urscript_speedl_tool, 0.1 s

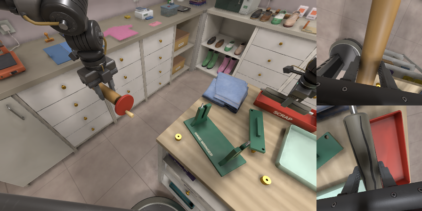R 588 467 424, 13 98 15, 71 -20 68, 40. L -193 365 372, 0 100 0, 62 0 78, 40. Base. Camera 588, 0 76 65, 100 0 0

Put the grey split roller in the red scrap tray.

speedl(in_tool([-0.083, 0.175, 0.121, -0.23, 0.01, -0.21]), a=5) # right
rq_move(184) # right
speedl(in_tool([0.000, 0.000, 0.000, 0.00, 0.00, 0.00]), a=5) # left
rq_move(184) # left
set_base([0.000, 0.000, 0.00])
